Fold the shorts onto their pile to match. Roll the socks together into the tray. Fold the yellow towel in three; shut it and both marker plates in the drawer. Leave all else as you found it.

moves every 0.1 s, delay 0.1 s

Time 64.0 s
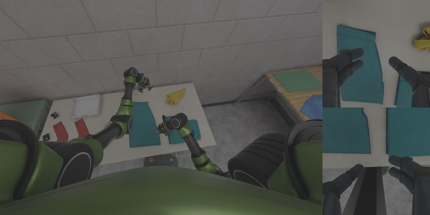C561 R503689303498600507598501521042t500470646i512529647m488529647e559651231 L463686394497599514599501511043t500530646i512471647m488471647e440638299 E500562

B507551512
B506548512
L503498498 B505540510
B504526507
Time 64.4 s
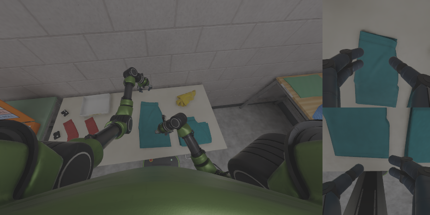C561 R507689302499600506598500521042t500470646i512529647m488529647e567651229 L466687394499599513599500511043t500530646i512471647m488471647e448638297 E500562

B502511503
hold
hold
hold
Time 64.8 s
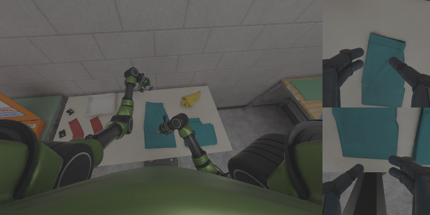C561 R507689302498600507598500520042t500470646i512529647m488529647e567651229 L466687394498599514599500511043t500530646i512471647m488471647e448638298 E500562

hold
hold
hold
hold
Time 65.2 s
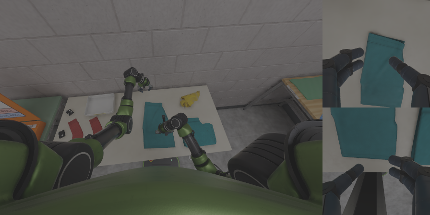C561 R506689303499600507598500521042t500470646i512529647m488529647e566651229 L465687394498599514599500511043t500530646i512471647m488471647e447638298 E500562

hold
hold
hold
hold
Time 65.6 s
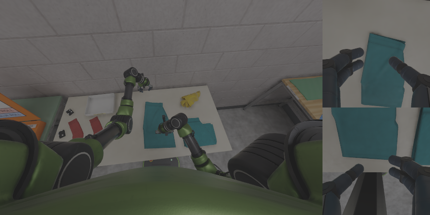C561 R505689302498600507598500521042t500470646i512529647m488529647e566651229 L465687394498599514599500511043t500530646i512471647m488471647e446638298 E500562

R502505504501496499500t500496500i500504500m500504500 L498506491501505501500t500504500i500496500m500496500
R504511508502492499500t500491500i500509500m500509500 L497512483502510502500t500509500i500491500m500491500
R507516511503488498500 L497518476502514503500
R508517512504487498500 L498518476502514503500
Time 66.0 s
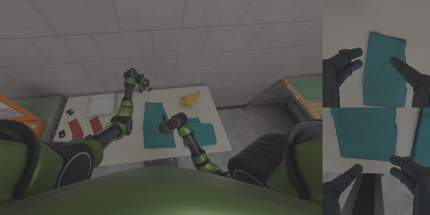C561 R507691304499600508596499526053t500464646i512534647m488534647e565652230 L465690390498599515600502504053t500536646i512466647m488466647e447640294 E500562

R509517513504487498500 L498519474502515503500
R508517513504487498500 L498518474502516503500
R508518513504486498500 L498519473502516504500
R508519513504486498500 L498520473502517504500
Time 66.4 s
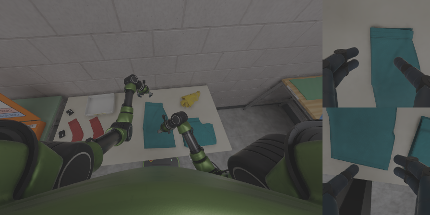C561 R510698310499599512591495542059t500461646i512537647m488538647e562652233 L464697382497598518599506485060t500539646i512462646m488462647e446644287 E500562

R507519514504485498500 L498521472503518504500
R507520514505484497500 L498522471503519504500
R506520514505484497500 L499522470503519504500
R505520515505483497500 L499522469502519505500
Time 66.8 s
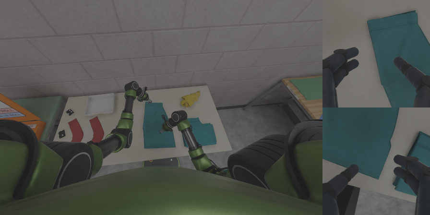C561 R512706316499598518579489560059t500461646i512538647m488538647e560653236 L463705371497597523591513461060t500539646i512462646m488462647e446648278 E500562

R504521515505483497500 L500522469503520505500
R503521515505482498500 L501522468502521505500
R502521515503482497500 L501522468501521504500
R501520516500482497500 L502521467498521504500
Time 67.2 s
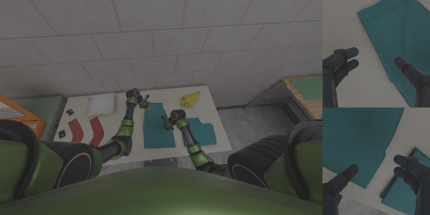C561 R513713321498597523566484573059t500461646i512538647m488538647e558653241 L463712361497596527579519442060t500539646i512462646m488462647e447651269 E500562

R499519518498482496500 L502520465496521504500
R499518518497482496500 L502519464495521504500
R499517518497482496500 L502518464495521504500
R499516517498482496500 L503517465496521504500
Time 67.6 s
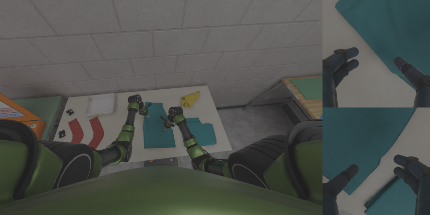C561 R513720328497598520547483587059t500461646i512538647m488538647e553653252 L464720349499597523561519423060t500539646i512462646m488462647e447652263 E500562

R499516515498482496500 L503516468496520504500
R499516513498483496500 L502516472496519504500
R500516511497484497500 L502516477496518504500
R500517509497485497500 L501517482496517504500
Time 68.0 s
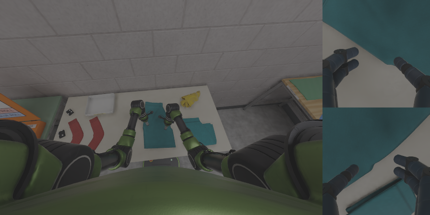C561 R513726333498599517526484595059t500461646i512538647m488538647e549652263 L465726338500598519539517409060t500539646i512462646m488462647e447653259 E500562

R500517506497486497500 L501518488495517503500
R499518503497487497500 L501518493495516503500
R500519502495488498500 L501519497493514501500
R500521501492490498500 L501521499492512501500
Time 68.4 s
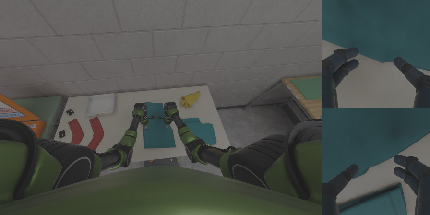C561 R513733335499599513509488599059t500461646i512538647m488538647e546650270 L465733334499599513518513403060t500539646i512462646m488462647e448652263 E500562

R500522500491492498500 L500522500490511500500
R500522500491493498500 L500522500490510500500
R500515499494495499500 L500514500493507500500
L500506499
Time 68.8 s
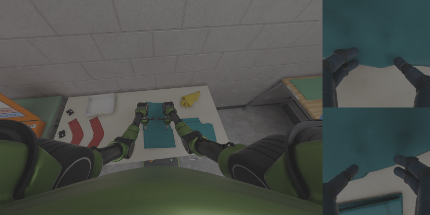C561 R513741335500600502498498600059t500461646i512538647m488538647e541646281 L466741334500600501505501400060t500539646i512462646m488462647e450649274 E500562

hold
hold
R501499498500500500500 L500499498
hold
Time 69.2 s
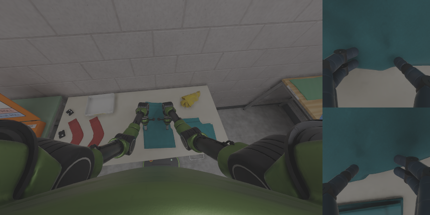C561 R513742335500600500497500600059t500461646i512538647m488538647e541646282 L466742334500600500503500400060t500539646i512462646m488462647e451649274 E500562

R500502501 L500503500
R500507501 L499508501
R500512500 L498512500
R500514500 L498513499
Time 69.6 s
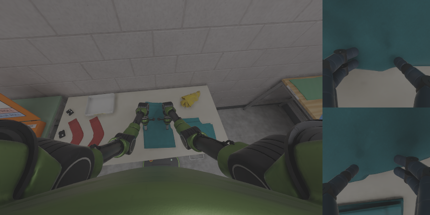C561 R513743335500600500497500600059t500461646i512538647m488538647e540644284 L465744334500600500503500400060t500539646i512462646m488462647e451648276 E500562

R500511499 L498511499
hold
hold
hold
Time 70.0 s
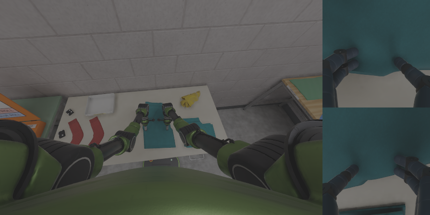C561 R513747336500600500497500600059t500461646i512538647m488538647e539643286 L465747334500600500503500400060t500539646i512462646m488462647e451648278 E500562

hold
hold
R500500499
R500501499 L501501499
R500502499 L501502499
